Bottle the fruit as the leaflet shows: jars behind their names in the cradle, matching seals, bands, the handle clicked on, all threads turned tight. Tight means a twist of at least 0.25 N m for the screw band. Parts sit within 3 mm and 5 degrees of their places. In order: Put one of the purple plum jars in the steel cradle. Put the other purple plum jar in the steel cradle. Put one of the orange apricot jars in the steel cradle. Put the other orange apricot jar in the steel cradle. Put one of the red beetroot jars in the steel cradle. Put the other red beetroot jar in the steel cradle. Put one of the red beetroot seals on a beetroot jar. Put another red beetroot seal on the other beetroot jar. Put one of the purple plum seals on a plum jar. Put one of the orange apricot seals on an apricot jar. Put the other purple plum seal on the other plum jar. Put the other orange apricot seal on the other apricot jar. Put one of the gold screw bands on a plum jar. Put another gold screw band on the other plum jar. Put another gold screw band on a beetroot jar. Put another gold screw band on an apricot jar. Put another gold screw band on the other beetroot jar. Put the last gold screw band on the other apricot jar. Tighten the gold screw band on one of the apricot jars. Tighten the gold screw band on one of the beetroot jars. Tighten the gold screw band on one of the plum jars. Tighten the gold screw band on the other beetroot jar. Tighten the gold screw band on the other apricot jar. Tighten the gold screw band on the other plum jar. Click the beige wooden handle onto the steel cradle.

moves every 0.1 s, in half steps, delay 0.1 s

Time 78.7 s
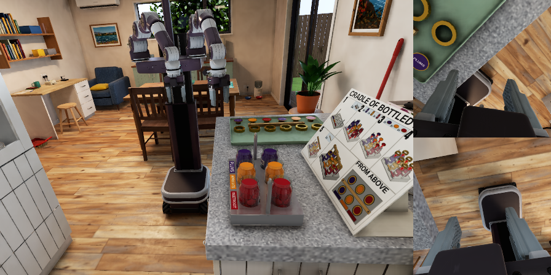C525 R458576531501600500400501504063e429479580 L513576508501600500415501447063e500483566

B508543526
B509550530
B510555534
B510558536
B510560537
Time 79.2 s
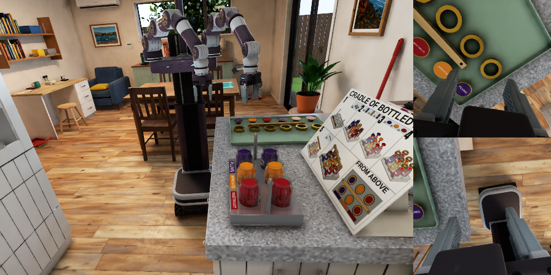C525 R496576529500600500400500493063e461479575 L553577512501600500421501438063e533482568

B510560537
B510558536
B510555534
B509550532
L493496502500500500500 B508544528
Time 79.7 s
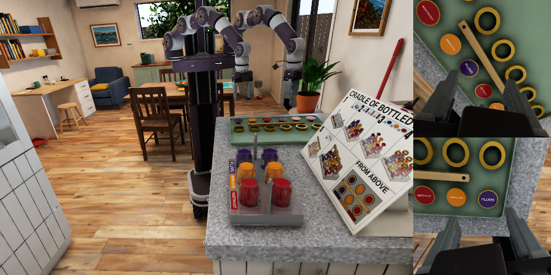C525 R546576533500600500402500480063e504479573 L605577524500600500431500428063e576482576

L493496502 B506536522
R493496502501500498500 B505528517
B503518511
B502508505
hold
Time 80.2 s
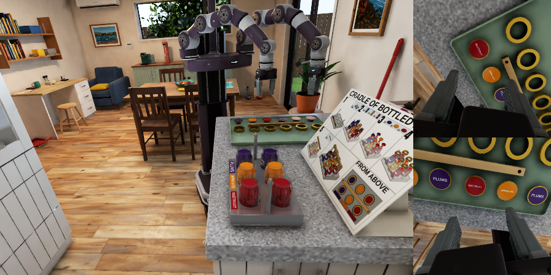C525 R574576538500600500404500472063e528479574 L633577534500600500437500423063e600482584

hold
hold
hold
hold
hold
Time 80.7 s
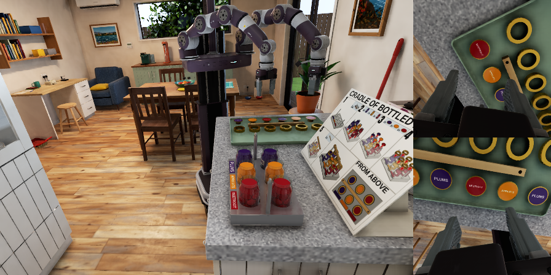C525 R573576538500600500404500472063e529479574 L632577534500600500437500423063e601482584

R494498501
hold
hold
R499516502 L498516503500516500500
R503540500 L502540504500536500500
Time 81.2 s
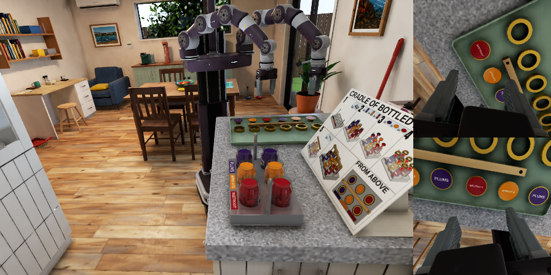C525 R573576538500600500404500472063e529479574 L632577534500600500437500423063e601482584

R507566498 L503564502500556500500
R508586496 L500582503500572500500
R508594493498500499500 L500590503498578499500
R506590495 L500588503500578497500
R504570498 L499570504500564497500
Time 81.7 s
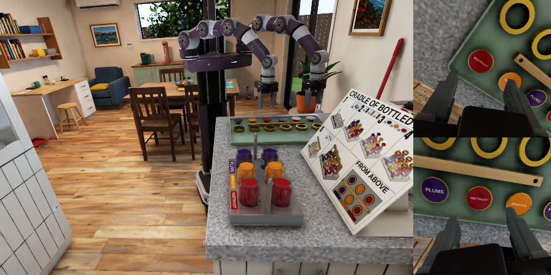C525 R576596537500600501404500472063e532496572 L634595534499600500405500468063e603497581

R500546500 L499548504498546499500
R499522502 L498522503498522499500
L498506503498506499500
hold
L496496502500500500500
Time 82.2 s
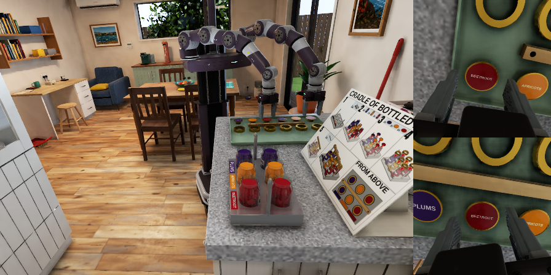C525 R577607536500600500404500472063e533508571 L634607535500600500400500503063e604507581

hold
hold
L499498502
hold
hold
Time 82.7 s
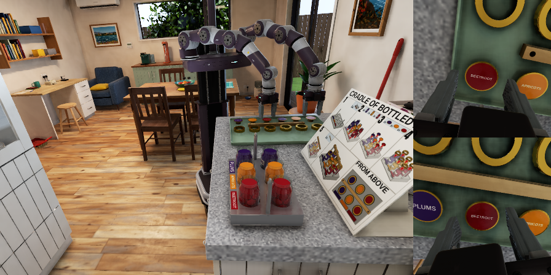C525 R577607536500600500404500472063e533508571 L634607534500600500400500503063e604507581

R498496503
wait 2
R496498502
hold
R496500502 L496500502
R496506502 L496506502
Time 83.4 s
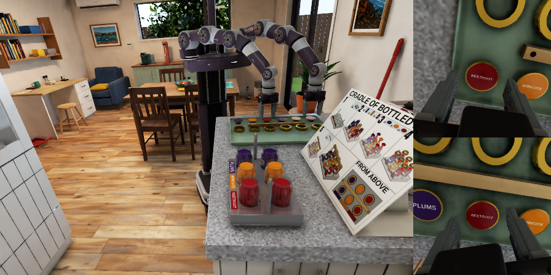C525 R577607536500600500404500472063e533508571 L634607534500600500400500503063e604507581

R498512503 L496514502
R498516503 L499518502
R498514503 L499516502
R496510502 L497512500
R496504502
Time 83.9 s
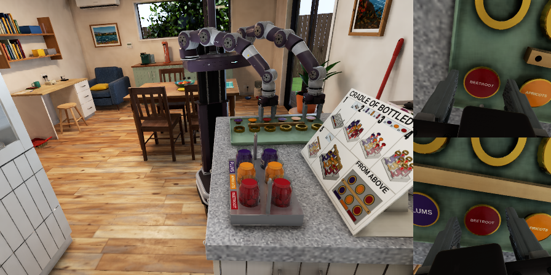C525 R577611537500600500404500472063e533511572 L634612534500600500400500503063e604511581

hold
R496498502500500500483 L498498503500500500483
R498498503500502500500 L498498503500502500500
R499498502
hold
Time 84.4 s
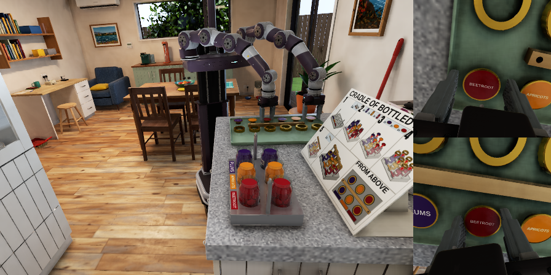C525 R576612537500600500404500472049e533512572 L634613534500600500400500504063e604513581

R496498502500500500496
hold
hold
hold
L496498502500500500496
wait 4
L496498505
hold
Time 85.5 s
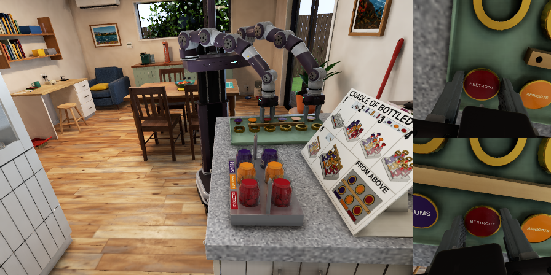C525 R576612537500600500404500473049e533512572 L634613534500600500400500504049e604513581

hold
hold
R497488500
R497476500 L497496500
R496454502500504500500 L496488502
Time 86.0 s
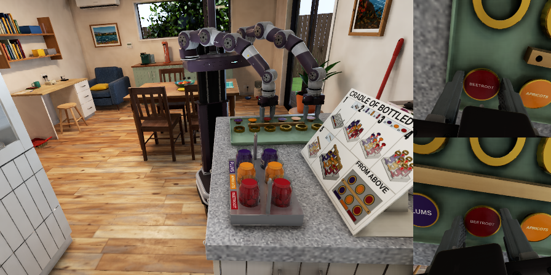C525 R577610537500600500404500473049e533511572 L634613535500600500400500504049e604512581

R496432502500506500500 L496478502498500499500
R498410503500508500500 L486460499498494499500
R495398504500512500500 L469446495500484500500
R493394502500514500500 L442444487500474500500
R486400502502514501500 L417446481502466501500
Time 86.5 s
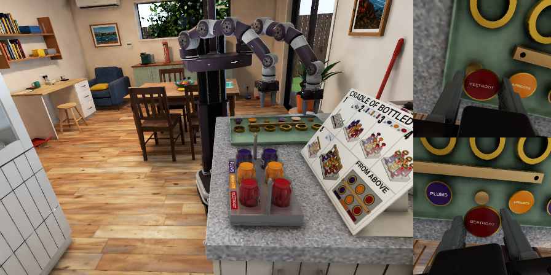C525 R576589537501600499402501480049e532493572 L630604533501600499400501496049e602503580

R458426509502514501500 L402448477502464501500
R431458516502512501500 L401452476502464501500
R408480519502512501500 L401452476500464500500
R396492522502514501500 L401450476499462502500
R391496523500514503500 L401450476500462503500
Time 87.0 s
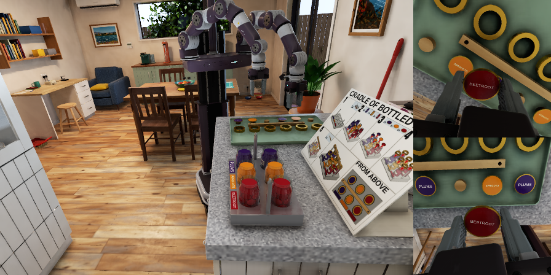C525 R563576539501600500400501491049e523472574 L607592528501600500406501466049e587488577

R391498523500514503500 L402452477500462503500
R391498523499514502500 L401452476499462502500
R391498523500512500500 L404454478499464502500
R392498524502512501500 L423462483502472501500
R392498524500514503500 L445472487502480501500
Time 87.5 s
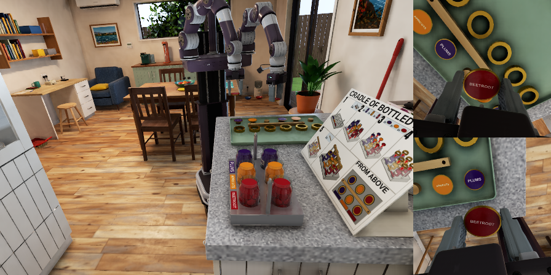C525 R531575546502600500400502505049e509459575 L579578521501600500426501433049e572479576

R396500522500514503500 L472486494499490502500
R399500522500512503500
R418498519500510503500 L499498502
R444498515500508503500
R468500509
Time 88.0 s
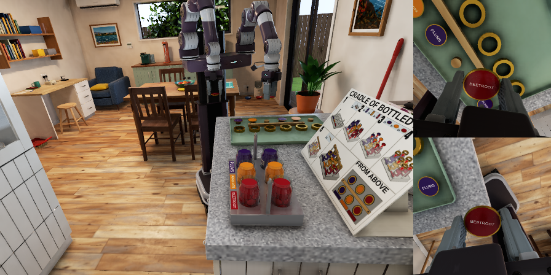C525 R506576551501600500401501516049e495453574 L573576519500600500430500428049e568477575

hold
R499498502500500500500
hold
hold
hold
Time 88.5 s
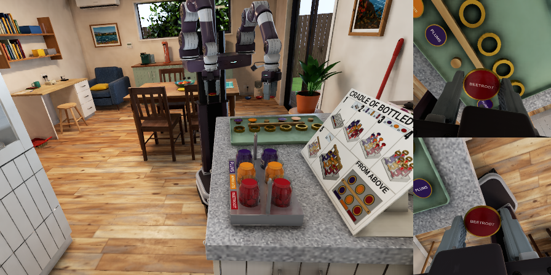C525 R503576552500600500402500517049e493453574 L573576519500600500430500428049e568478575

hold
R502500501 L502498501
L503498502
hold
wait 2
B500498501
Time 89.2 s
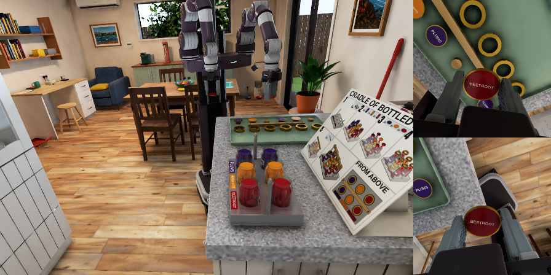C525 R504576551500600500402500517049e493453574 L574576519500600500430500428049e568478575

B499491504
B498481508
B496471512
B495462516
B495454519
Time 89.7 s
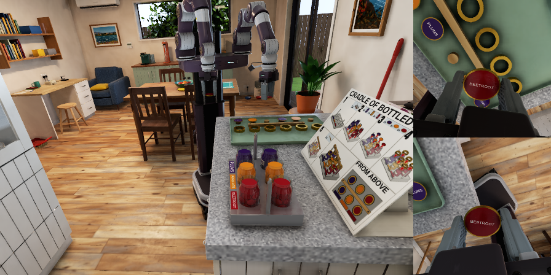C525 R498576550500600500401500514049e487453572 L569576519500600500433500426049e562477575

B495447522
B494441524
L500500500 B493438526
B493435527
B494435527
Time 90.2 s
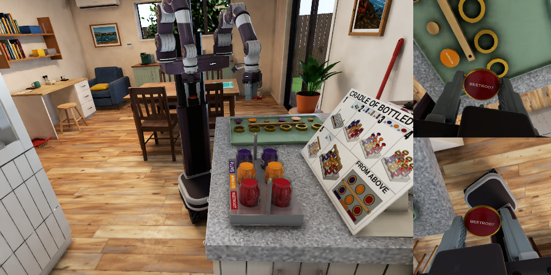C525 R475576543500600500400500505049e464453564 L548576519500600500440500420049e539478574

B494435527
B493436527
B494440525
B495446523
B495453520
